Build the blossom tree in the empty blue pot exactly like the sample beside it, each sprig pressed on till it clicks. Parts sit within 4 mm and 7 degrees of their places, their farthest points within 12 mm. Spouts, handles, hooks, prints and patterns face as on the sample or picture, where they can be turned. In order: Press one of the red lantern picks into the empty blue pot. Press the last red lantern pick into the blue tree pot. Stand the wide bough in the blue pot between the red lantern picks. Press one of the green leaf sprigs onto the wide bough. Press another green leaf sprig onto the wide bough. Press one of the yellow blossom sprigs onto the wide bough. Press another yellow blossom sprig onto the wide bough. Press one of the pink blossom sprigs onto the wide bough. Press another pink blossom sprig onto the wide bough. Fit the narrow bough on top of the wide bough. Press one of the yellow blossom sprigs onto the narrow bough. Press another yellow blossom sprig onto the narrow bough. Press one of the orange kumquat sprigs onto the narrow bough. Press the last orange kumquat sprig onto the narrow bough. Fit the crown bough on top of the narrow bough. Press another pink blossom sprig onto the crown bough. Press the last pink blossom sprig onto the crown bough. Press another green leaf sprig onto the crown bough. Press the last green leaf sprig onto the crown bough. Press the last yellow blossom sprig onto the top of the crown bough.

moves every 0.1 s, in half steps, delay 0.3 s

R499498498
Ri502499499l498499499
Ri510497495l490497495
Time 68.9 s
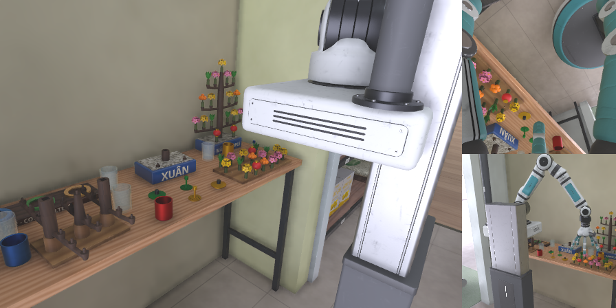C521 R598560514500600500440500420158t500410647i585472647m553573647r447573647l415472647e577419453

Ri519494489l481494489
Ri518494489l482494489
Ri516495489l484495489
Ri512496491l488496491
Ri507498494l493498494
Ri504499496l496499496
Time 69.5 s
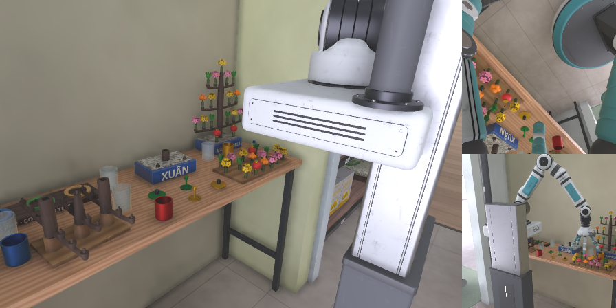C521 R598560514500600500440500420158t500410647i603467637m553573647r447573647l397467637e577419453

hold
R497494500501504502500t500504500m498497500r502497500
R492488503501512504500t500507500m496494500r504494500
R483478508502526509500t500510500m494492500r506492500
R472466513502538516500t500510500m494492500r506492500
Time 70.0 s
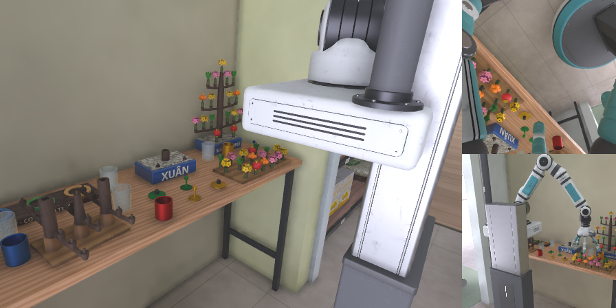C521 R598560514500600500440500420158t500410647i612464629m553573647r447573647l388464629e577419453

R465454517503548520500t500509500m494491500r506491500
R462448519504556522500t500507500m494491500r506491500
R459448519505558524500t500505500m494491500r506491500
R459450519504556525500t500505500m493491500r507491500
R463454518504550522500t500506500m494493500r506493500
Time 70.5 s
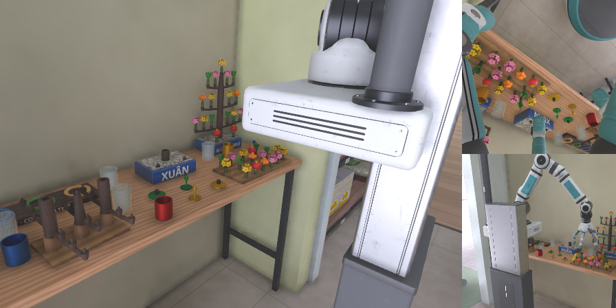C521 R591552517488599504418492444134t500425647i612464629m544560647r456560647l388464629e576416449

R469460516503544518500t500507500m497497500r503497500
R477470510501532514500t500508500m498497500r502497500
R484480505501520512500t500501500m498497500r502497500
R491490502502512506500t500512499i499500502m491487498r509487498l501500502
Rt500499500i501500500m500499500r500499500l499500500
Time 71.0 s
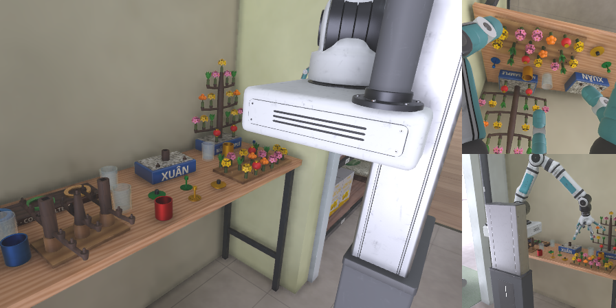C521 R582540522475595516404477484112t500433647i612464629m536550647r464550647l388464629e573412441

R500498500t500502500m502502500r498502500
Rt500499500m503504501r497504501
Rt500501500i499500500m502503500r498503500l501500500
B502495500
B508483500
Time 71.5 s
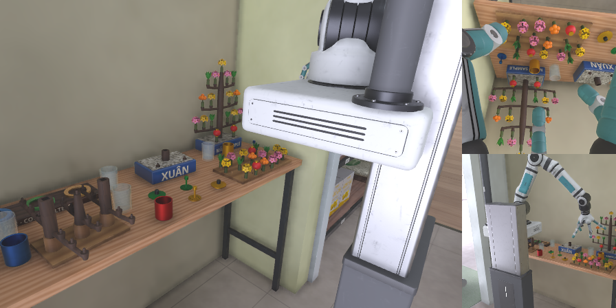C521 R580538523472594519404472494102t500439647i614463629m534547647r466547647l386463629e573411439

B516470500
Ri501500500l499500500 B521461500
Ri500500501l500500501 B520460500
Ri500500501l500500501 B516468500
B508484500
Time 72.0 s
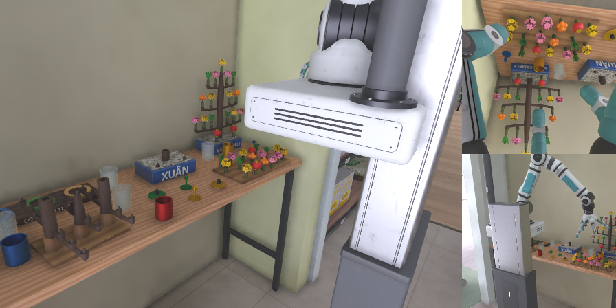C521 R581537532472594520404472494104t500440647i612464629m535548647r465548647l388464629e574411447

hold
Ri501500499l499500499
hold
R502502506
Ri502499498l498499498
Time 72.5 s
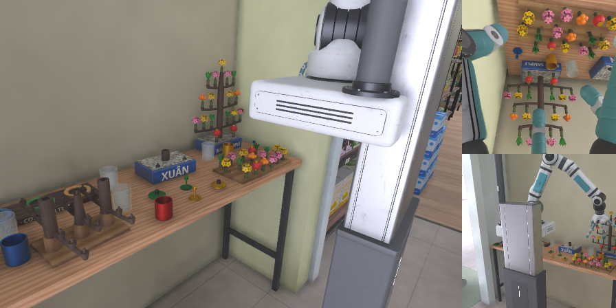C521 R583538545472594519404472494104t500440647i612464630m535548647r465548647l388464630e576411461

hold
hold
Ri500500499l500500499
hold
hold
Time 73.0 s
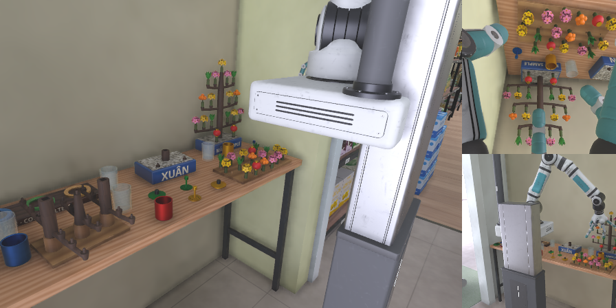C521 R583538545472594519404472494104t500440647i613463629m535548647r465548647l387463629e576411461

R493506498499502498500t500504500m497497500r503497500
R485516494497508500500t500507500m495494500r505494500
R472530486496514498500t500510500m494491500r506491500
R458544481494520495500t500511500m493491500r507491500
R446558478491526494500t500512500m493490500r507490500
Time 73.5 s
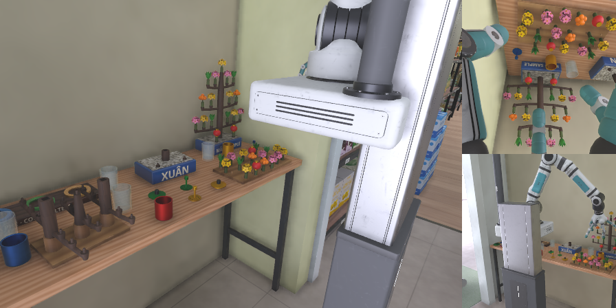C521 R582539545472594519404473495101t500441647i612464629m534547647r466547647l388464629e576411461

R441568475491530494500t500512500m493490500r507490500
R437572473491532494500t500511500m493490500r507490500
R437572473490532493500t500511500m493490500r507490500
R437572473488530494500t500506500m497495500r503495500
R435574474489532496500t500506500m497495500r503495500
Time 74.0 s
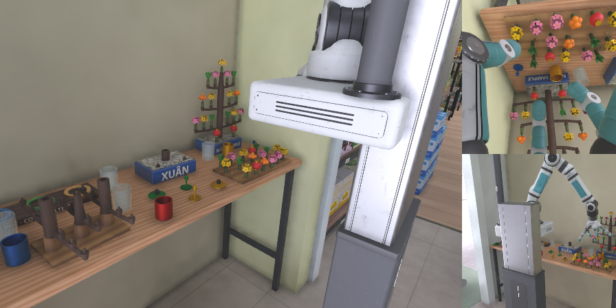C521 R570554539481597517404477519067t500459647i612464629m525534647r475534647l388464629e572413465

R437574473489532496500t500505498i500500501m497497498r503497498l500500501
R437574473490532493500t500501500m499499500r501499500
R438574474490532493500t500502499i500500501m499499499r501499499l500500501
R438574474489532496500t500508497i497501503m496495498r504495498l503501503
R444572475489530496500t500501500i499500500m499499500r501499500l501500500
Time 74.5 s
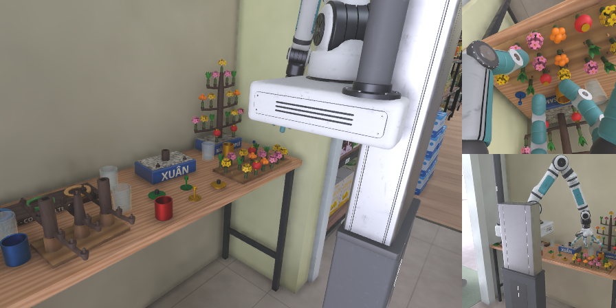C521 R553574532491599511413487548046t500470646i613463628m518525646r482525646l387463628e563420479

R448570477492528496500t500502499m498498499r502498499
R454564479492524496500t500495502i502499498m502502501r499502501l498499498
R462554483493520498500t500497501m501501501r499501501l496499496
R476540488496514498500l496499496
R487526492499508498500
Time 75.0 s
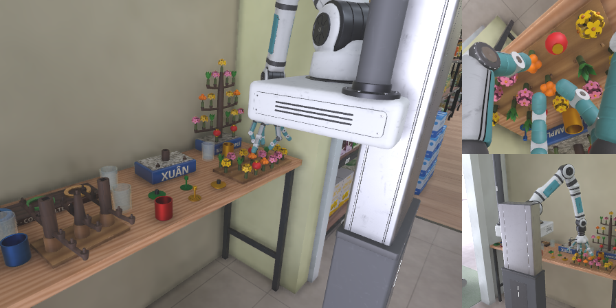C521 R537595525498600503429497571040t500473645i609464632m516523645r484523645l391464632e548433492

R494514495500504500500l497499497
hold
hold
hold
hold
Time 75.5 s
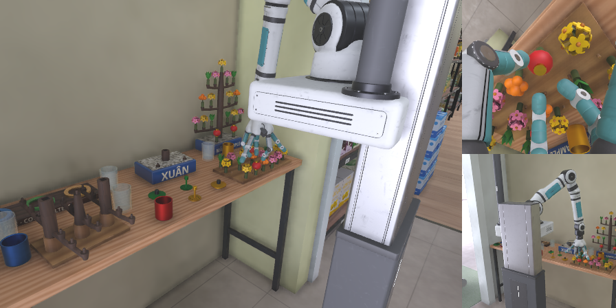C521 R532603523501600500436500577044t500470646i613463629m518524646r482524646l390464632e541442497

hold
R502496499
hold
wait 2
R502508499
R500518500
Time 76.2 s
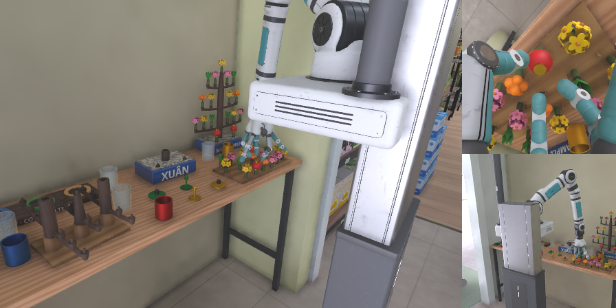C521 R532603523500600500436500577044t500470646i613463629m518524646r482524646l388464630e541442497

R500526500
R500532497t500501500m499499500r501499500l499500499
R500528497t500502499
R502518499t500508497i498501502m496494497r504494497l501500501
R502508499t500502500i500501500m499498500r501498500l498499498
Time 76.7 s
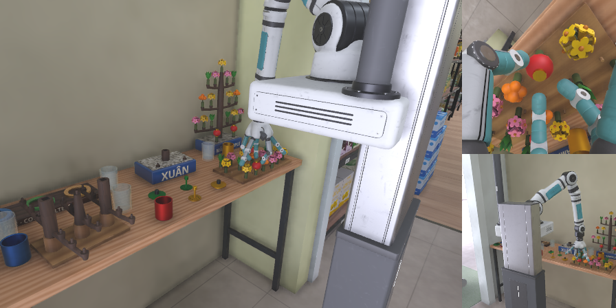C521 R532606523500600500436500577044t500470646i613463629m518524646r482524646l388464630e540445499

R502504499t500503502m497496501r503496501
Rt500504502i501500499m497495502r503495502
Rt500504501i501499499m498497501r502497501
Rm497495500r503495500
R500496497t500512494i497500502m493491494r507491494l501500501
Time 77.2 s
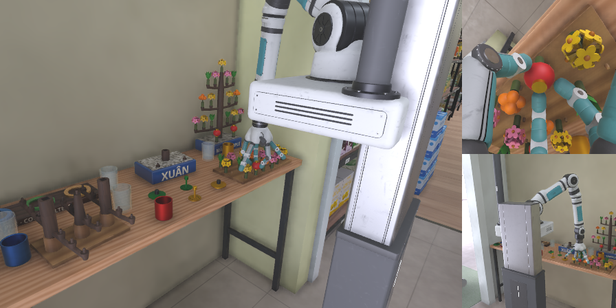C521 R532611523500600500436500577035t500474646i612464630m515520647r485520647l388463630e540449502

R502482499t500523486i495501504m487483488r513483488l504501503
R499464498t500528481i494502505m485480484r515480484l507502506
R485438496t500526483i494502505m486482486r513482486l506502505
R464420492i494502505m485481486r514481486l506502505
R434424485498498501500t500527482i494502505m484479484r515479484l506502505
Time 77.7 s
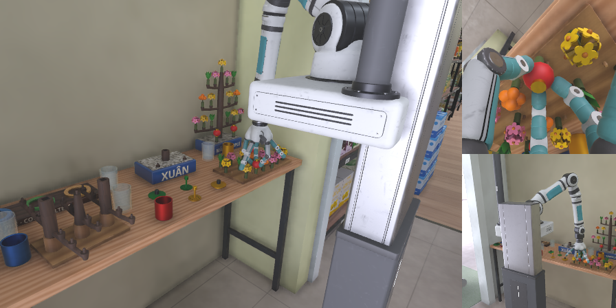C521 R532609523500600500436500577028t500478646i610464632m513517647r487517647l390464632e540448501

R407438480498496501500t500528481i494502504m483477483r516477483l506502505
R390456478500496500500i494502504m483477482l506502504
R385468477500496500500i494502504r516477482l503501502
R382478476i494502504
R382486476498496501500i493502504l502501501
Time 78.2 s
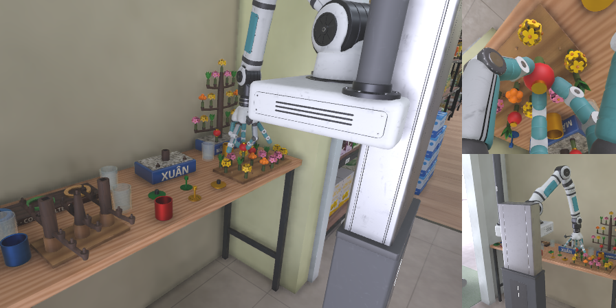C521 R515591520500600500435500576027t500479646i601467639m513518646r488518646l398467639e535435488

R382494476498496501500
R382498476500496503500
R382500476501496502500t500529480i497501501l503501502
R382504476500496500500l504501502
R382510476498496501500i497501501
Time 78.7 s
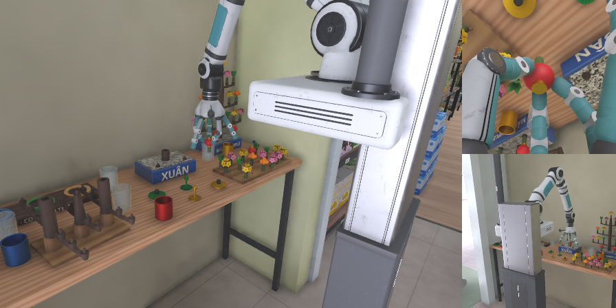C521 R483587514501600500433501574027t500479646i592469644m513518646r488518646l403468642e520436478

R389514479500496503500
R406516481500496503500l502501501
R424516485
R450516490
R471514495501498502500l502501501
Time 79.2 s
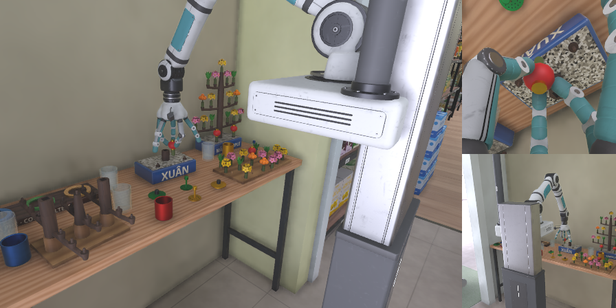C521 R451590507501600500430500571027t500479646i589471645m513518646r488518646l407470644e504446472

R490508497
hold
hold
hold
R501498502
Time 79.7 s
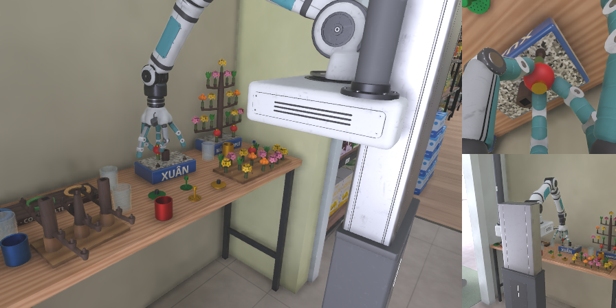C521 R440594505500600500429500570027t500479646i589471645m513518646r488518646l410471645e498454470

hold
R500500500
R500504500
R499506498
R502508499
R503508500t500528481m482477481r516476482l501500500
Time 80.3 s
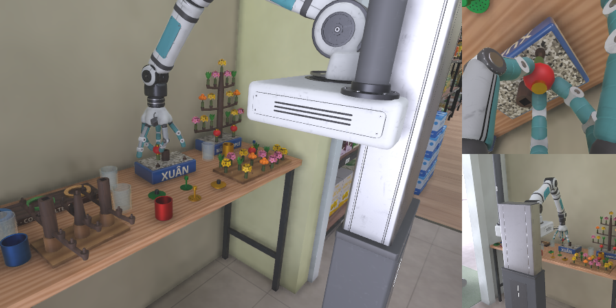C521 R440594505500600500429500570027t500479646i589471645m513518646r488518646l410471645e497454470

R503508500
R503508500
R503508500
R503506500
R503508500
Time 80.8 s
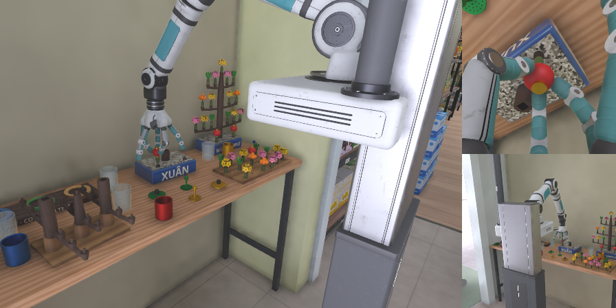C521 R440597505500600500429500570027t500479646i589471645m513518646r487518646l411471645e497456471

R503508500
R503508500
R503508500
R503510498
R503514498
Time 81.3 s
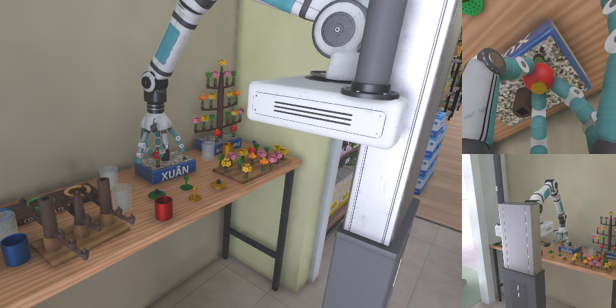C521 R440599505500600500429500570027t500478646i589471645m512518646r487517646l411471645e496458471

R503516498
R503516498
Rt500530479m484477482r517477482
hold
hold
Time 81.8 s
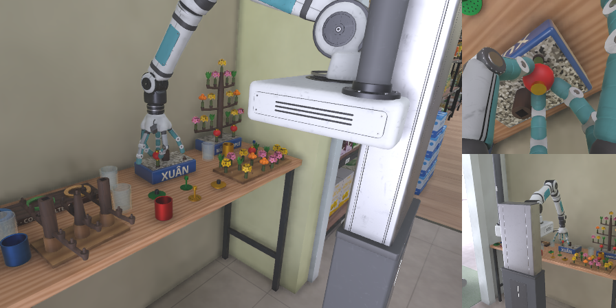C521 R439600505500600501429499570027t500478645i589471645m512517646r487517646l411471645e495459471

R504512499t500516491m491488492r509488492
R503508498t500500501m500499500r500499500
R503506498t500499500m500501500r500500501
R503502498r500500501
R506500498t500500499m500501500r500500499
R504494499t500500499m501500500r500500499
R504494499t500496500i502500499m503504500r498504499l498500499
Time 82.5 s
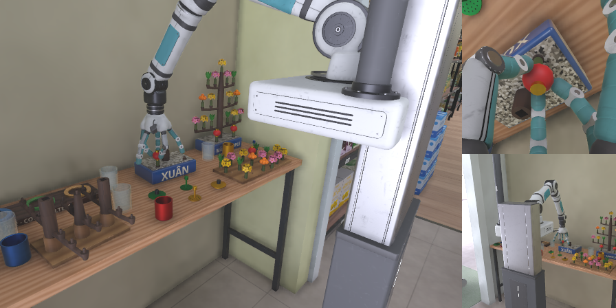C521 R439600505500600500429500570031t500476646i589471645m513519646r485518647l411471645e495459471

R504490499t500494500i512496494m505505500r497505499l488496493
R504476499t500494501i516495491r497505500l484495491
R504462502t500498501r499503501l485495490
R517448512500506500500i511497491l488496491
R538442524500512500500i509497492l492497493
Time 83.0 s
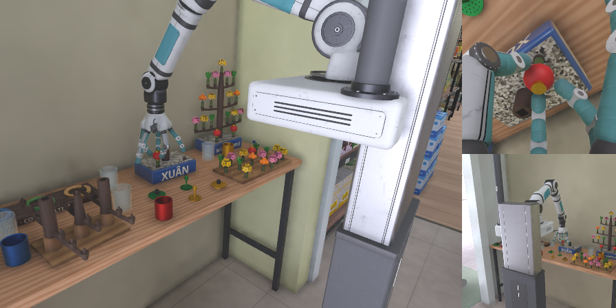C521 R440599505500600500429500570040t500472646i595469642m516523646r483522646l405469642e496458471

R565452543498522501500i508498493l494498495
R590470560498530501500t500501500m499499500r501498500l496499496
R603488570500534500500m500499500r501498499l498499498
R604498572500534500500t500506498i499500501m497496499r503495498l501500501
R603506570499534498500t500501500i501499500m499499500r501499500l499500499
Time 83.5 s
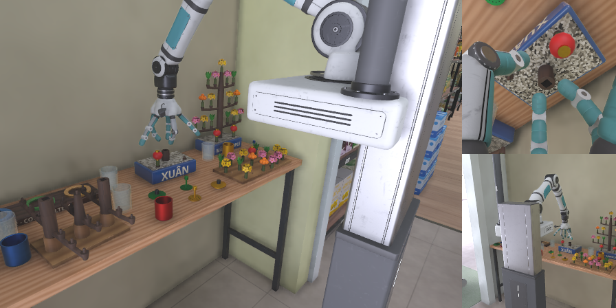C521 R450587512500600500438500578044t500471646i611464630m518525646r483525647l389464631e503447472

R603510570500534497500t500503499i500500501m498498499r502497499l501500501
R605514569502534499500t500498501i501500499m500500501r499501501l499500499
R605514569500534500500
R603518567500534500500
R602520568502534499500
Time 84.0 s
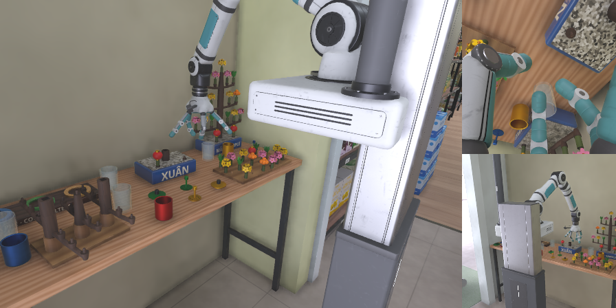C521 R477587531500600500466500594037t500474646i612463630m516522646r485521646l388463630e516443484

R602522568502532499500
R602524568502532499500
R601528567502534499500
R597530565500534500500
R585528556500528500500
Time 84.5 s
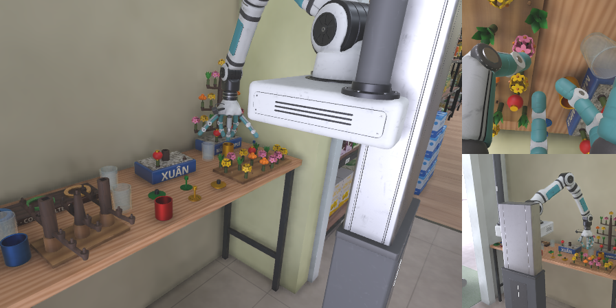C521 R502592548500600500494500600039t500473646i613464629m516522647r484522647l387463629e530447496

R571526544502522499500
R547524529502516499500
R526518515502510499500
R510508507
hold
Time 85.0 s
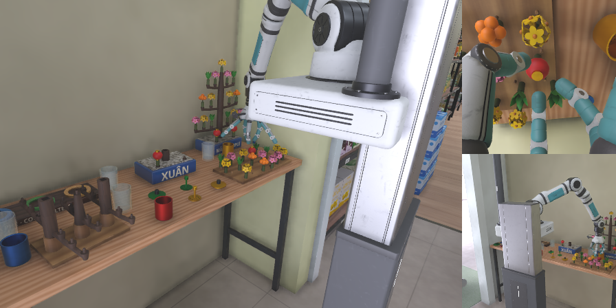C521 R528601566500600499523501597039t500473646i613464629m516522647r484522647l387463629e543456506

R500498497
hold
hold
hold
hold
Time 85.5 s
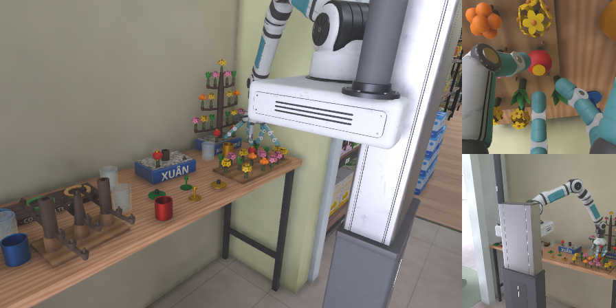C521 R530603567500600500526500597039t500473646i613464629m516522647r484522647l387463629e545459508

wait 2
R500506497
R500514497
R502524499
R502530499t500501500m499499500r501499500
R500528497t500503499i499500501m498497499r502498499l501500501
R500516497t500501500i500500501m499499500r501499500l499500500
R500508497t500504500m498497500r502497500
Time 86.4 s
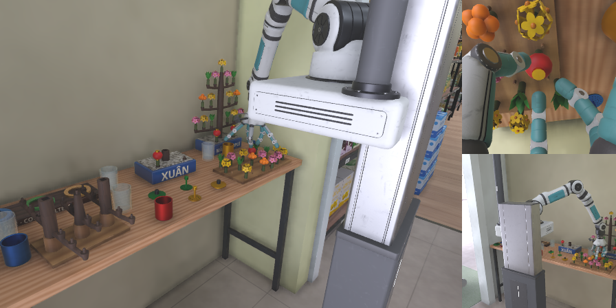C521 R530607568500600500526500597039t500473646i613464629m516522647r484522647l387463629e545461509

Rm497496500r502497500
R502500499t500504500r503496500
R502500499t500501499m499499499r501499499
Rt500513493i499500500m493490494r507490494l501500501
R500496497t500525485i497501503m487482487r513482487l504501503
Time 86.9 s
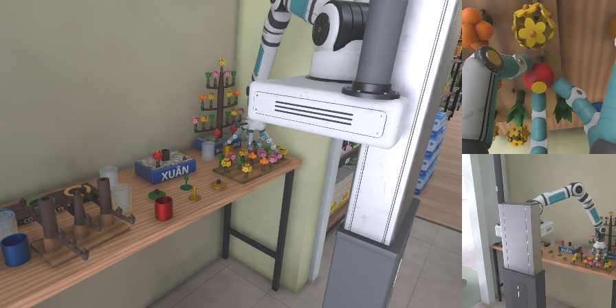C521 R530611567500600500526500597034t500475646i613464629m515520647r485520647l387464629e544465510

R500480497t500531479i494502505m483477482r517477483l507502506
R498458497i494502505l507502505
R484432489500492500500i494502505m484477483l506502505
R465414477500484500500i494502504r517478483l506502505
R438418461500474500500t500528481i496501503l506502504
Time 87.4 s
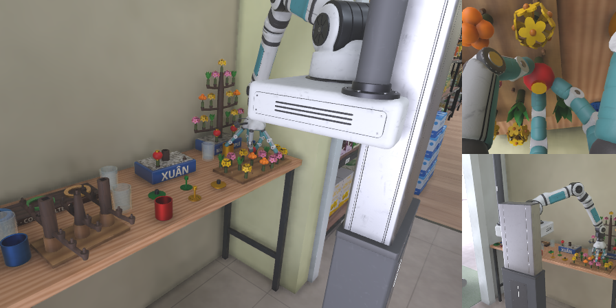C521 R530611567500600500526500597028t500478645i608465634m513518646r487518646l391465633e545464510

R416436448500464500500
R403458441500458500500
R400472440498456501500l504501503
R399482439498456501500l506502503
R399490439500454500500l504501502
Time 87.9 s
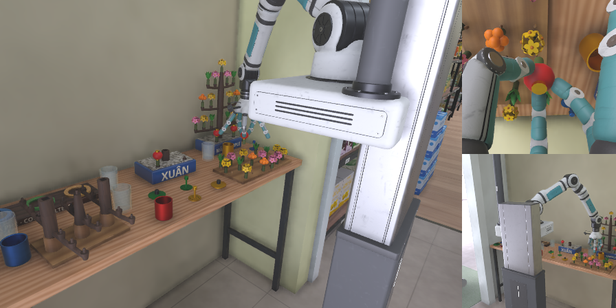C521 R520593562500600500511500599028t500479645i599468641m513518646r487518646l400468640e539448501

R397496437500454500500l500500499
R397502437498456501500l502501501
R399508439498456501500
R401512442500456500500l505502502
R415516447500462500500
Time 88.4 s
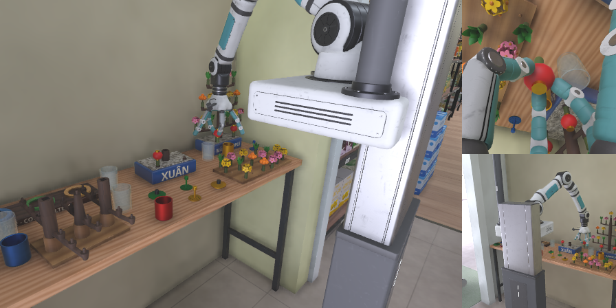C521 R489587543500600500466500594028t500479645i600468640m513518646r487518646l406470643e524445491

R430518457498468501500
R454518472500478503500
R475516484500488503500
R492510493
hold
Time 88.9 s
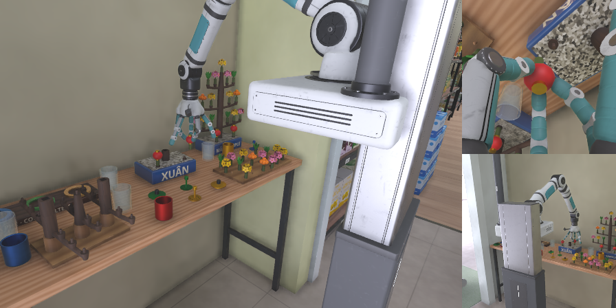C521 R464591529501600500433501575028t500479645i600468640m513518646r487518646l411471645e510450483

R503498500
hold
hold
hold
R503498500
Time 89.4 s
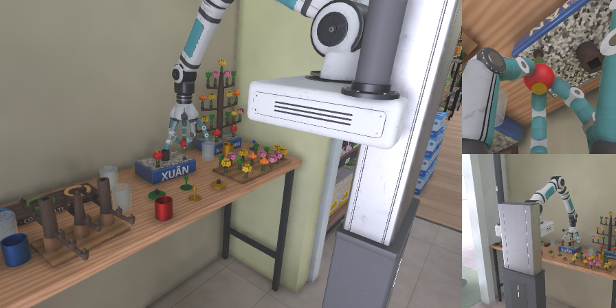C521 R461594527500600500430500571028t500479645i600468640m513518646r487518646l411471645e508452483

R504498502
Rm485476483
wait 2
R503500500
R503504500
R501508502
R501508502
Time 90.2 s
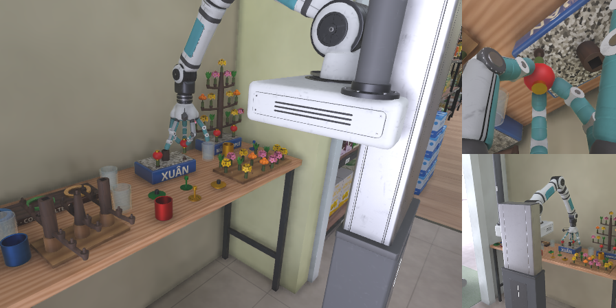C521 R461594527500600500430500571028t500479645i600468640m513518646r487518646l411471645e508452483

R503508500
R503508500
R503508500
R500506500
R502506499
